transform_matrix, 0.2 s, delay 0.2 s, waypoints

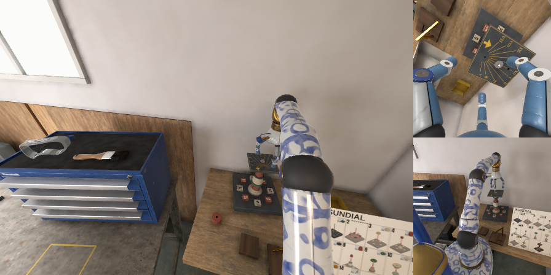R 610 1 334, 0 -1 -100, 100 7 0, 100, tips 0 -58 146, 50 29 147, -50 29 147. Base. Camera 28 172 771, 82 19 -53, 23 -97 0
matrix: -0.074 0.997 -0.004 0.610 0.997 0.074 -0.014 0.001 -0.014 -0.005 -1.000 0.334; gripper: 0.100; thumb: 0.000 -0.058 0.146; index: 0.050 0.029 0.147; middle: -0.050 0.029 0.147
base: 0.000 0.000 0.000

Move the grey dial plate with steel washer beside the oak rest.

matrix: -0.116 0.993 0.003 0.651 0.993 0.116 -0.013 0.022 -0.013 0.001 -1.000 0.286; middle: -0.051 0.029 0.147
